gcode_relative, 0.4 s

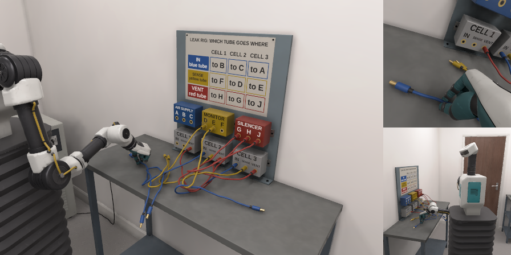R 425 -305 16, 16 23 -96, 82 -58 0, 0, tips 16 38 125, 16 53 126, 7 45 63, -10 43 56, -22 42 51. Base. Camera -557 -994 636, 86 37 -36, 40 -91 1

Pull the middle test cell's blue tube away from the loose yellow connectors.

G91 G1 X0.0 Y0.0 Z0.0 A0.0 B0.0 C0.0 S13.5
M100 (thumb) -2.5 -40.0 9.8
M100 (index) -6.0 40.1 9.8
M100 (middle) 0.0 -1.2 10.4
M100 (ring) -0.2 -1.3 7.4
M100 (little) 0.0 -1.5 7.2
